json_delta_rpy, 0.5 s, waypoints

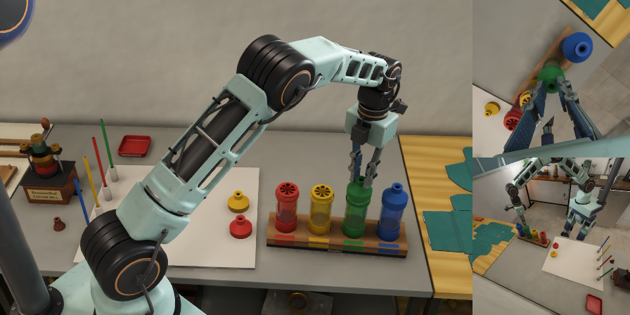R 629 -93 216, 0 0 -100, -5 -100 0, 22. Base. Camera -258 -501 1058, 57 52 -64, 65 -76 -3

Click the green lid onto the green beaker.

{"arm": {"position": {"x": 0.0, "y": 0.0, "z": -28.0}, "rotation": {"roll": 0.2, "pitch": -0.1, "yaw": 0.6}, "grip": 0.10}, "base": {"forward": -0.3, "left": -0.1, "turn_left": 0.0}}
